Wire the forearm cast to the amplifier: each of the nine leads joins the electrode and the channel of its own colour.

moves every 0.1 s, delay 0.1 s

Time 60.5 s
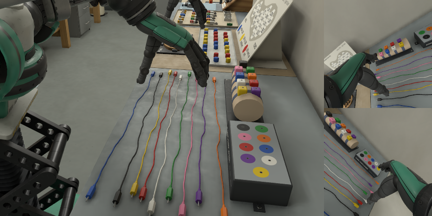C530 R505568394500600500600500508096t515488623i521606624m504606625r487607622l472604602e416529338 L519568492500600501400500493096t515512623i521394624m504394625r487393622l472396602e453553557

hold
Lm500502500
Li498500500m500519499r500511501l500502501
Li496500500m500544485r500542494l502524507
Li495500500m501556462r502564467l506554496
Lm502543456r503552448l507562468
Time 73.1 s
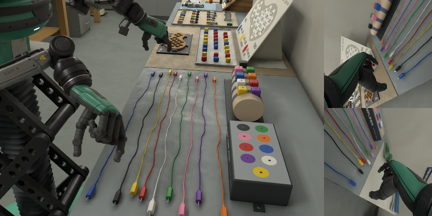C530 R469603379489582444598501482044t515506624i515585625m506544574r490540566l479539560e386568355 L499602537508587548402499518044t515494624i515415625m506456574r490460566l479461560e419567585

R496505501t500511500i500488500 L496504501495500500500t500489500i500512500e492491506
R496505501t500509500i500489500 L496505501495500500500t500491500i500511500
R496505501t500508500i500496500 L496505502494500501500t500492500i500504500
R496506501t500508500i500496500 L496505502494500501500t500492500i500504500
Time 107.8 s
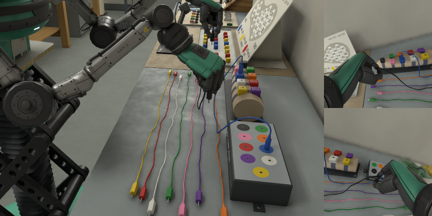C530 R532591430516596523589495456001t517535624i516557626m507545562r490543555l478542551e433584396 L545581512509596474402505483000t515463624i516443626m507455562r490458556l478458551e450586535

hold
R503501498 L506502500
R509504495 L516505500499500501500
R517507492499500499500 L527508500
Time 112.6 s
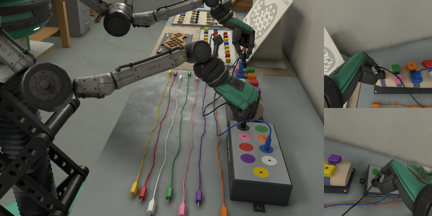C530 R554608424518596521589493456000t510538622i517557626m507545563r490543556l478542551e443575397 L573599511508596472401503483000t517462624i516441626m507455562r490457556l478458551e464573531

Rt506492502i499507500m499499506r500499505l501498507 Lt501501500i500498500
Rt506491502i498507500 Lt500502499i499499499
Rt502495501i498506500m500500502r500500502 Lt500506499i499496499m500500502r500501501l500501501
Rt500499500i499502500m500500502 Lt499506500r500501502l501502504
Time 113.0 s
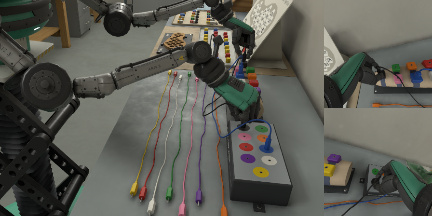C530 R554608424518596520589493455008t515531624i516563625m506544571r490541563l479539558e443575397 L573599511507596472401503483003t517464624i516438626m507455562r490457556l478458551e464573531

Ri500499500m500500502r500500502l500500501 Lt498505501m500500505r500502506l500501503
Rt499501500m500500502r500500502 Li500500501m499501508r500501504l501502505
R500498500i500499500 L500498500i500501500r500503504l500500503
R500491499499499501500r500499501 L500490501501500500500m499499504r500502503l500500503
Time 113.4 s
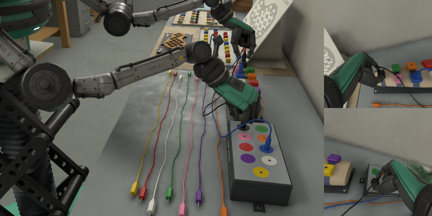C530 R554608424518596520589493455010t516529624i515564625m506544573r490541565l478539560e443575397 L573599511507596472401503483010t516470624i515435625m507456567r490459561l478460555e464573531

R500481499498499501500m500500501 L500480502502501500500m500500502r500501503l500500502
R499470498497499501500 L500470503503501500500m500500502
R497464496496499501500t500499500i500501500 L498465503504501500500t500501500i500499500r500500502
R491465492493498503500 L490465507508502500500m500500502r500499502l501500501
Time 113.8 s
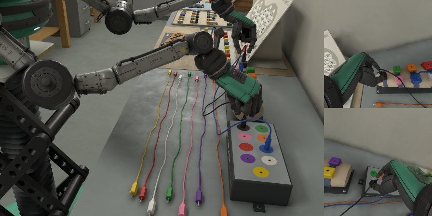C530 R554602423517597518590493456009t515530625i515564625m506544574r490540566l478539560e445573396 L573592512507596475401503484010t515471624i515436625m506456572r490461564l478460558e465571532

R481473487490497504500 L480473511511504501500
R469490482487496506500t500499500e489500476 L467490515515505501500
R459506478485495507500 L456505518517506501500l500501501
R454516476483494507500 L450515519519506501500
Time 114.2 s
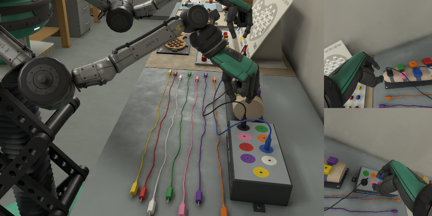C530 R547591418512599506592492461011t515529625i515565625m506544574r490540566l478539560e444571390 L567581516506599488401505489011t515471624i515435625m506456574r490460566l479460559e465571535

R453518475483494507500 L449516520519506501500
R454518476483494507500 L449518520519506501500
R454518476483495508500 L450518520519506502500
R456518477483495508500 L453519519519505502500
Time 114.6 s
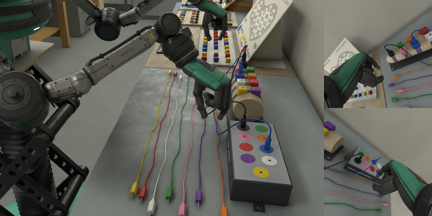C530 R529597408504599484595492470011t515528625i515565625m506544574r490540566l478539560e434574379 L547587525506599513400506498011t515471624i515435625m506456574r490460566l478461560e451582546

R458518478483495508500 L457520517519505502500
R459518478485495507500 L459523516517505502500
R458519478487495506500 L461526515515505502500
R457520477489496505500e468492475 L464531514513504501500
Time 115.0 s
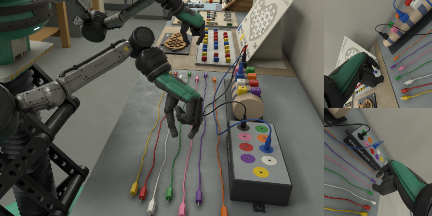C530 R514603399497593464597494477011t515528625i515565625m506544574r490540566l478539560e423575370 L531594532506594534400505506011t515471624i515435625m506456574r490460566l478461560e437586557

R458521477490497504500e468490475 L467535513511503501500
R462520478491498504500 L472536512509503501500e467497519
R467519482493498504500 L478535509508502501500e473496515
R474515486494498503500 L484529507507502500500e480496510
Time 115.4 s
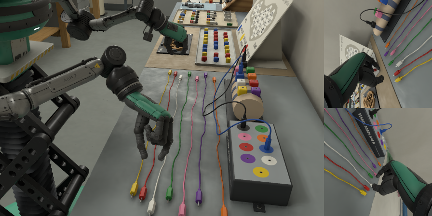C530 R497611389494587450599497483011t515528625i515565625m506544574r490540566l478539560e410571360 L517606538508587549401502512011t515471624i515435625m506456574r490460566l478461560e421587565

R480512489495499502500 L488523505505501500500
R488507493 L493513503503501500500
R496502498499500501500
hold
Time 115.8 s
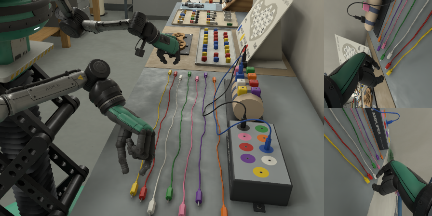C530 R486616383492582443599499485011t515528625i515565625m506544574r490540566l478539560e403568356 L510617541509582556401501515011t515471624i515435625m506456574r490460566l478461560e415586568

hold
R500500500
R499504500 L499504500
R499512501 L499512500500502501500
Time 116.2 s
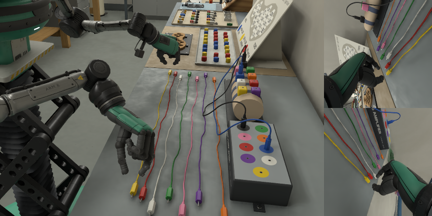C530 R486617384492582443599500486011t515528625i515565625m506544574r490540566l478539560e404568356 L510617541509582557401501515011t515471624i515435625m506456574r490460566l478461560e415586569

R500518502 L499518500
R500518501 L500518500500502501500
R500515500 L500515500500501500500
R500512500 L500512500
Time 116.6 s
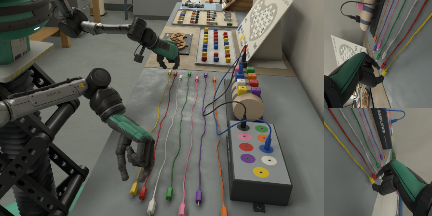C530 R486622384492582443599500486011t515528625i515565625m506544574r490540566l478539560e403570358 L510623541509582556401500517011t515471624i515435625m506456574r490460566l478461560e414586568

R500509501 L500509500
R500507500 L500507500
R500505500 L500504500
L500502500
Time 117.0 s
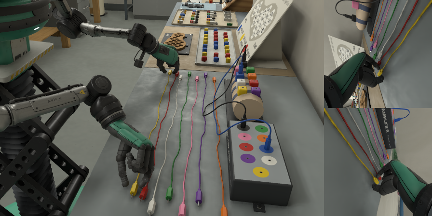C530 R486626384492582443599500486011t515528625i515565625m506544574r490540566l478539560e403572358 L510627541510582557402500517011t515471624i515435625m506456574r490460566l478461560e413587568

hold
hold
Ri500501500 Lt500501500
Li499500500
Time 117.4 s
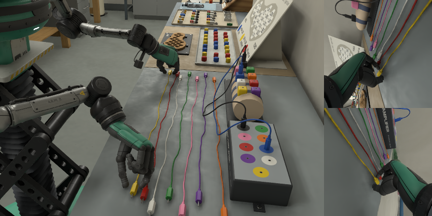C530 R486627384492582443599500486011t514528624i515565625m506544574r490540566l478539560e403572359 L510627541510582556402500517011t515471624i515435625m506456574r490460566l478461560e413587568

Rt501502500i500499500 Lt500499500i499501500
Rt501505500i500496500 Lt500496500i500504500
hold
Rt501506500i501495500 Lt501496500i501505500
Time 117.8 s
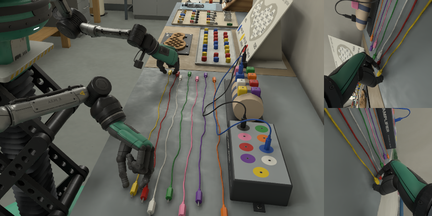C530 R486627384492582443599500486009t514530625i515564625m506544574r490540566l478539560e403572359 L510627541510582556402500518009t515470624i515436626m506456574r490460566l478461560e413587568

Rt501505500i501495500 L500501500t501496500i501506500
Rt501505500i501494500 Lt500496500i501506500
Rt501505500i501493500 Lt500496500i501507499
Rt500503500i501492500 Lt500496500i501508499
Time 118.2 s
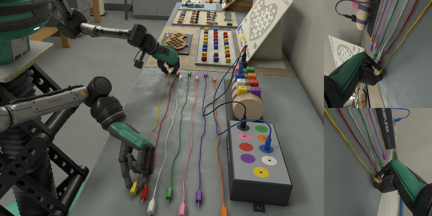C530 R486627384492582443599499486003t515535625i515562626m506544574r490540566l478539560e403572359 L510627541510582556402500518003t515466624i515439626m506456574r490460566l478461560e413587568

Rt500504499i501494498 Lt500499500i501505499
R499502499t501508497i502490496m500500498r500501498l501501498 Lt501495498i502509497m500500499r500500499l501500499
Rt502513495i503487494m500500497r500500497 Lt501490496i502513495m500500497r500500497l501500497
Ri502487495l501500497 Lt501488496
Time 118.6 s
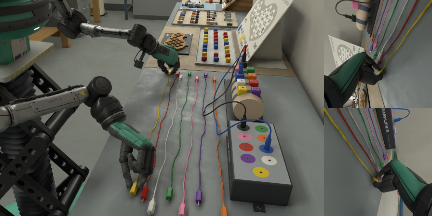C530 R486626384492582443599499486000t515536625i516559626m506544573r490540565l479539559e403572359 L510627541510582556402500518001t515465624i516442626m506456574r490460565l479461559e413587568

Rt501507498i501492498m500500497r500500497l500500497 Lt501493498i501507498m500500497r500500497
R493501501500499501500t501506498m500500497r500500497 L493500501m500500497r500500497l500500498
R486499503m500500497l500500498 L486499501m500500497l500499498
R477499504500498501500 L477499502m500500497r500499498
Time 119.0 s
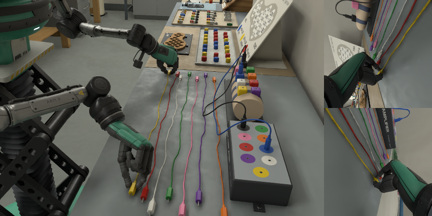C530 R485626384492582443599500486000t515537624i515560626m506544570r490540561l479540555e402572358 L509627541510582556402500518001t515464624i516442626m506456570r490460562l479461556e412587568

R470499506m500500498r500501499l500501499 L470499503500501500500
R465499507500498500500m500500498 L463499504r500499499l500499499
R461499508500498500500i501493497r500501499l500501499 L459500503501501500500m500500499r500499499e470483517
R463500508500498500500m500500498r500501498 L462500503501501500500
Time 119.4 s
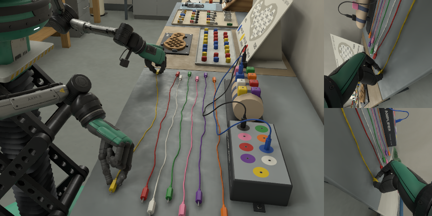C530 R473626387494582443599500489000t515537624i516558626m506544567r490541560l478540554e396568355 L496627542511582556402500519000t515464624i516443626m506456568r490459560l478459554e403583573

R468500507500498500500 L467501502t501493498i501507498
R477501505i501494498 L475501502
R483501503500499501500i501495498 L482502502t501494498i501506498
R490502502t500502499i500498499 L490502501t500498499i500503499
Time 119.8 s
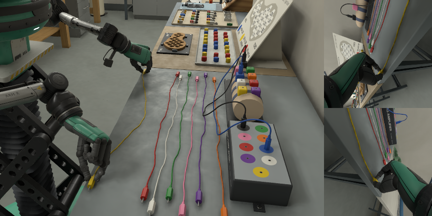C530 R461626389496582443600499491000t515537624i516558625m506544566r490542558l478541554e390564352 L484627543512582556402500520000t515464624i516442626m506456567r490459560l478459554e393577578

Rt500499500i500501500 Lt500501500i500500499
Rt500498500 Lt500502500i500499500
R500501500t500497500i500501500 Lt500502500i500499500
Rt501497500i500502500 Lt500503500i500498500
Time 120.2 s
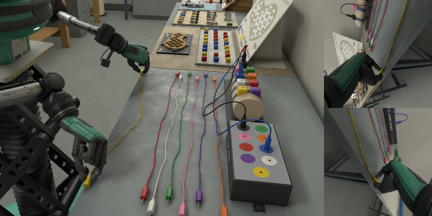C530 R459626390495582443600500492001t515536624i516560625m506544566r490542558l478541554e389563352 L482627543511582556402500519002t515465624i516441626m506456567r490459560l478459554e391575578

Rt500495501i499504500 Lt500505500i499496499
Lt500505500i499494499m500500502r500500502l500500502
Rt500497500 Lt500503501i499494500r500500503
Rt500498500m500499503r500500502l500500502 Lm500500502r500500503
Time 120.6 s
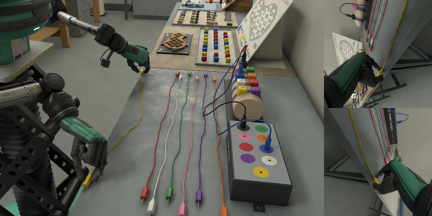C530 R459627389495582443600500492008t515531625i515564625m506544566r490542558l478541554e389563352 L482627543511582556402500519009t515470624i515437625m506456568r490459561l478459555e391576578

Rm500498504l501498503 Lm500500502l500500502
R500500500496502496500m500499504r500497504 L500501500503499495500m500500502r500500502
R499501501491503491500t500499500m500499504r500498504l500499504 L499502500506497489500m500500502
R498502502488505488500m500500502e502520513 L498502500508495485500i500501500m500500502r500500502l500500501
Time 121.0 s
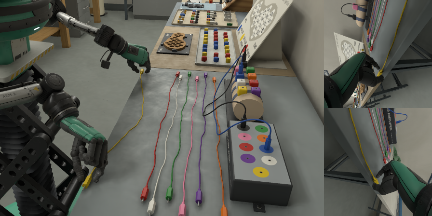C530 R460626389497580440599497490009t515530624i515564625m507543570r490540562l479539556e389564352 L482627543514580558402503519011t515471625i515434625m507456570r490459564l478459557e391576578

R498503502487505487500m500500502r500500502l500500502 L498502499508495484500i500502500m500500502
R499502502487505487500m500501502r500500502 L498502499509495484500r500501501l500501501
R498503502487505487500l501500501 L499503499509495484500m500500502r500501501l501502502
R499502501487505487500r500501501 L499502499509495484500i500501500
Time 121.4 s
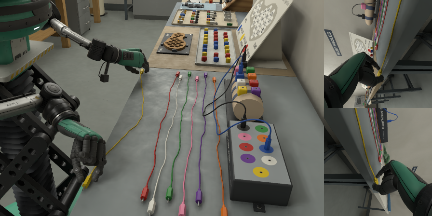C530 R459627389505570429597480486009t515529624i515565625m507542572r490539564l478539559e390572358 L482628543524570567403520514011t515471625i515435625m507456572r490459565l478459558e386580572

R499503501487505487500m500501502r500501501 L499502499508495484500
R499503501487505487500e496521520 L499503499509495484500
R499503502488504488500e492521522 L499503499509495484500m499501501
R499502501491503491500 L499502499506497489500
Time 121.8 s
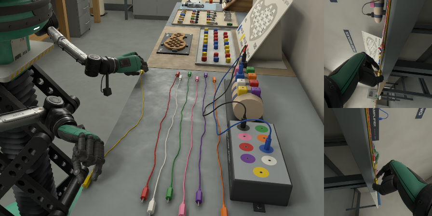C530 R459628389511553416589457485010t515529624i515564625m507544574r491540566l479539560e390580365 L482628542534553577410542511010t515471625i515435625m507456574r490460566l479461560e385584566

hold
hold
hold
R501500501496503501500e497507510 L500500499505496500500
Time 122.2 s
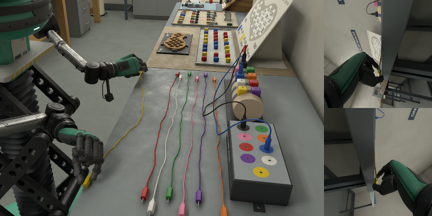C530 R459628390512547413586451486010t515529624i515564625m507544575r491540566l479539560e388584369 L482628542537548580413548511010t515471625i515436625m506457574r490460566l479461560e385586563

R502501501491506502500e496514519 L501501499509493499500
R501502502489508503500e496518525 L501502498512491499500
R501503501489508502500e498516524 L502502498512491499500
R502502502489507502500e498515525 L501502497512490499500
